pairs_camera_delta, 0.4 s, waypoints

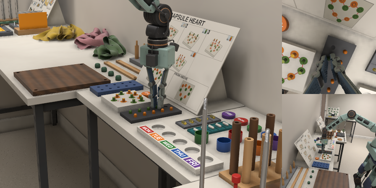R 52 25 1506, 0 95 31, 89 14 -44, 9. Base. Camera 535, 0 -95 -32

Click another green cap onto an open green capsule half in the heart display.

position x=+0 y=-19 z=-6 rotation rx=+0.2 ry=+0.1 rz=-0.3 grip=-9 | base forward=+0 left=+0 turn_left=+0.0
